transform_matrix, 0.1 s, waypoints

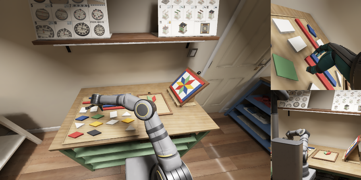R 537 359 60, 0 -2 -100, 99 16 -1, 48, tips 13 9 105, 20 70 105, 5 70 105. Base. Camera 25 149 644, 76 -10 -64, -12 -99 0
matrix: -0.163 0.987 -0.003 0.537 0.986 0.163 -0.018 0.359 -0.017 -0.006 -1.000 0.060; gripper: 0.048; thumb: 0.013 0.009 0.105; index: 0.020 0.070 0.105; middle: 0.005 0.070 0.105
base: 0.000 0.000 0.000

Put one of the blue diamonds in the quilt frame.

matrix: -0.397 0.918 0.002 0.499 0.918 0.397 -0.002 0.465 -0.003 0.001 -1.000 0.060; middle: 0.006 0.068 0.105
